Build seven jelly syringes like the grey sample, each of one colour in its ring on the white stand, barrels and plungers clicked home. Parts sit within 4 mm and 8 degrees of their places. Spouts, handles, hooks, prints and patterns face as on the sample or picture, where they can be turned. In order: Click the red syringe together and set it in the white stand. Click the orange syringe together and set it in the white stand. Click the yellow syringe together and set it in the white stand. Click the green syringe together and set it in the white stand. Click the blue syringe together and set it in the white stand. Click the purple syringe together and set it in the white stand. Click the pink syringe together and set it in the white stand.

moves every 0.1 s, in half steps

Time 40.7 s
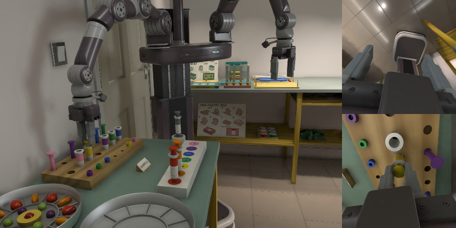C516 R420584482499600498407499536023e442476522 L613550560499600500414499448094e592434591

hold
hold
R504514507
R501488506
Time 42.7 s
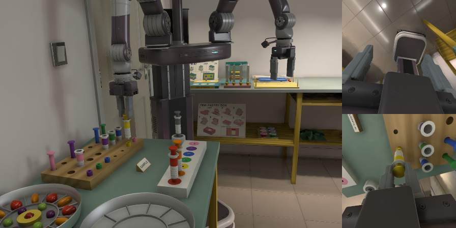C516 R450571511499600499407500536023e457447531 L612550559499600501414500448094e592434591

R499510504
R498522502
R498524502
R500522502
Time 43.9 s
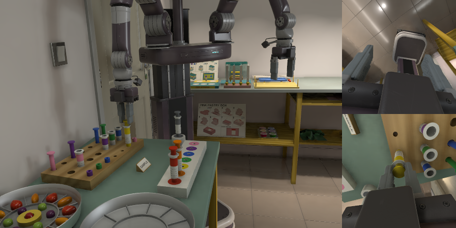C516 R450576511499600499407499536023e456453528 L612550560499600500414500448094e592434591

R501486506
R499462504
R502442500
R518448488
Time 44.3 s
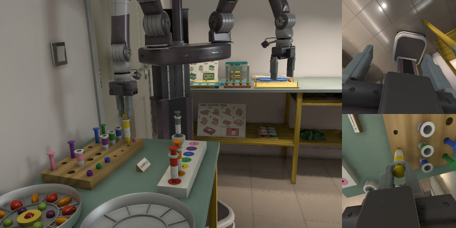C516 R450569510499600499407500536023e457446531 L612550559500600501414500448094e592434591

R536466470
R554480449500498500500
R566488434500496500500
R572492429500494498500
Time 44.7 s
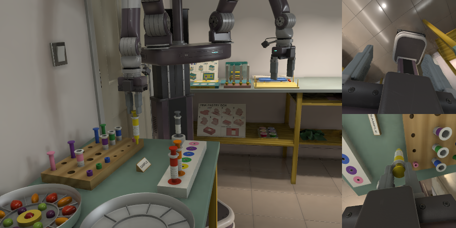C516 R462565499499600500406499535023e466444529 L612550559499600501414500448094e592434591

R574494428500494498500
R574494428
R574494428498496498500
R576496428498496498500
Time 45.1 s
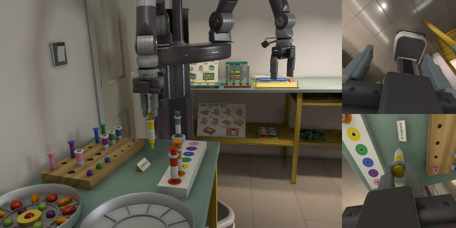C516 R478564484500600500405500531023e477448523 L612550559499600501414500448094e592434591

R576498428500496498500
R574500428500496498500
R572502427498496500500
R566504434498496500500
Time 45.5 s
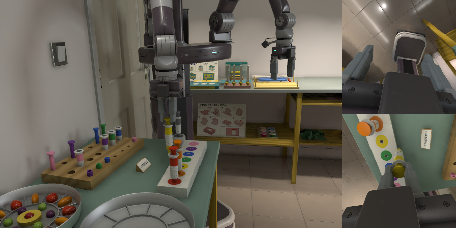C516 R493565470499600501404499529023e486456518 L612550559499600501414500448094e592434591

R559504444
R542506460498498498500
R525506476498498498500
R510504490
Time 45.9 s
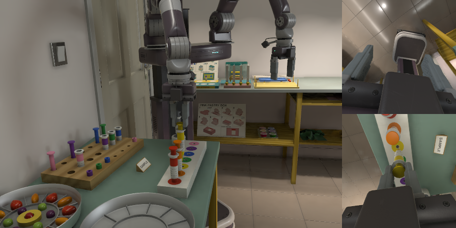C516 R502566462500600500404500527023e492464514 L612550559499600501414500448094e592434591

hold
hold
hold
hold
R500510502
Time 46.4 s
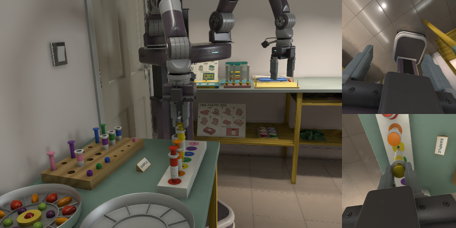C516 R502566462500600500404500527023e492464514 L612550559499600501414500448094e592434591

R500522502
R500534502
R500538502
R500532502
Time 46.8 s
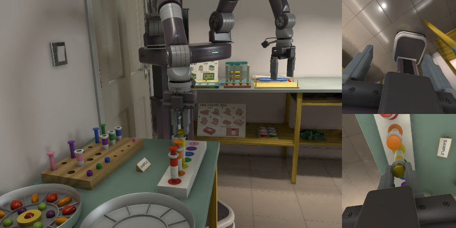C516 R502573462500600500404500527023e492470513 L612550559499600501414500448094e592434591

R500522502
hold
hold
hold
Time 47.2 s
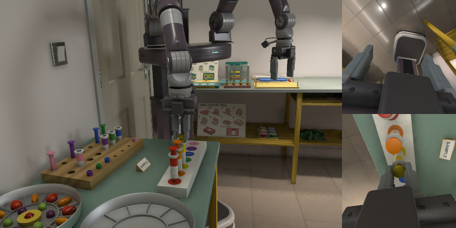C516 R502576461500600500404500527023e492472513 L612550559499600501414500448094e592434591

hold
R500498502500500500512
hold
hold
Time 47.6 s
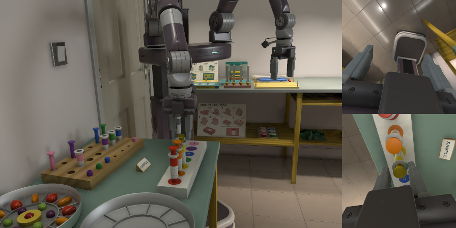C516 R502576461500600500404500527035e492472512 L612550559499600501414500448094e592434591

hold
R498496502
R498484502
R495472505
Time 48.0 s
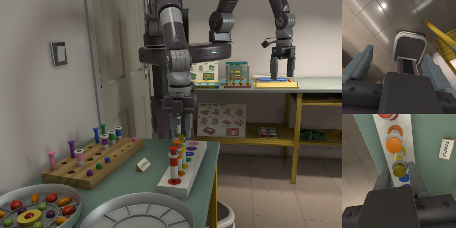C516 R502574461500600500404500527035e492471513 L612550559499600501414500448094e592434591

R476470520
R453478537500502500500
R432488556
R423498568500502500500
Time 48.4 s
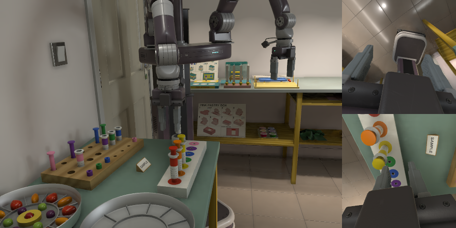C516 R491571469500600499404500528035e487463515 L612550559499600501414500448094e592434591

R418504575500502500500
R419506577502502500500
R419508577502502500500
R419508577502504500500
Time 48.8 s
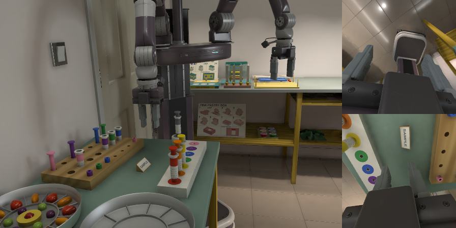C516 R474573484501600500405501530035e476456519 L612550559499600501414500448094e592434591

R421508577
R423510578500502502500
R423510578500502502500
R421510581500504502500
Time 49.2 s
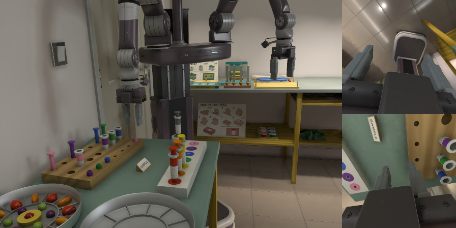C516 R457575500501600500405501532035e464453524 L612550559499600501414500448094e592434591

R423512578
R423512578500502500500
R423514578502502500500
R423514580
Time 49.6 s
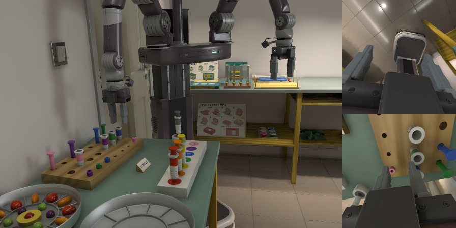C516 R441578515501600500406501534035e450453531 L612550559499600501414500448094e592434591

R424514582500504502500
R425514580
R430514573
R442514562502502500500
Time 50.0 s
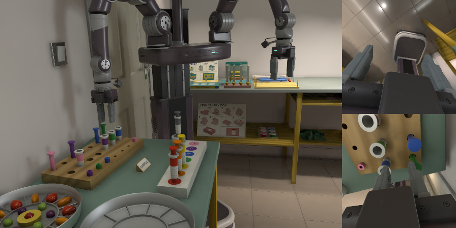C516 R426581530500600500406500535035e436455540 L612550559499600501414500448094e592434591

R457514546
R472512531500502502500
R487506515
hold
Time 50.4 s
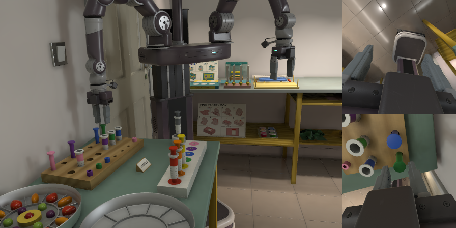C516 R420583536500600500407500536035e430458545 L612550559499600501414500448094e592434591

hold
R500512502
R498524502
R498522502
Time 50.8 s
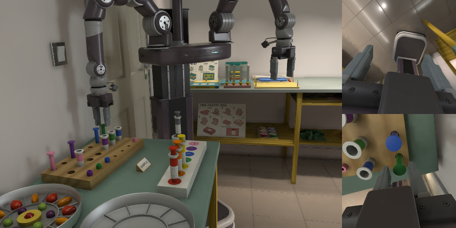C516 R420587536500600500407500537035e429460545 L612550559499600501414500448094e592434591

R498510502
hold
hold
R502498502500500500481
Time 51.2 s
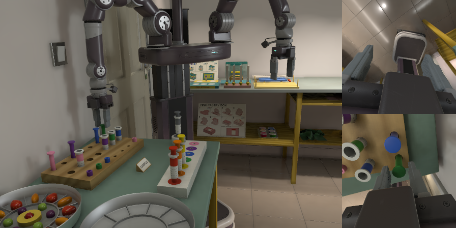C516 R420588536500600500407500537035e429462544 L612550559499600501414500448094e592434591

hold
R500498502
hold
R500492502
R500466502500500500493
